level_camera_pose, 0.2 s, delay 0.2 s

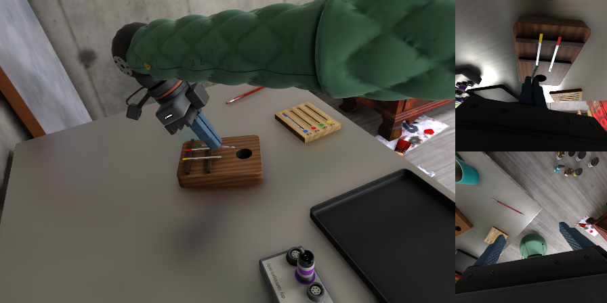R 72 168 932, 0 100 0, 24 0 97, 110. L -68 369 500, 46 88 -8, 19 -1 98, 3. Camera 1314, -7 62 78, 99 11 0
R518542483500600500524500597110 L483592375546588492519499598003

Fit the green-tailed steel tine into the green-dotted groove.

L503592390540590481548498588000
